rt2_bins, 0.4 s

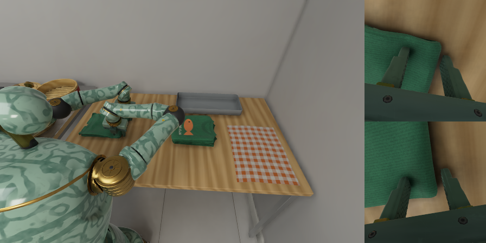R 492 -83 18, 22 14 -97, 2 -99 -13, 44. L 625 -83 17, 7 14 -99, 1 -99 -14, 44. Base. Camera -125 -459 700, 73 4 -68, 6 -100 1

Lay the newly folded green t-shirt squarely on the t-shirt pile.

0 128 132 128 129 128 128 190 128 132 129 128 128 127 183 128 128 128
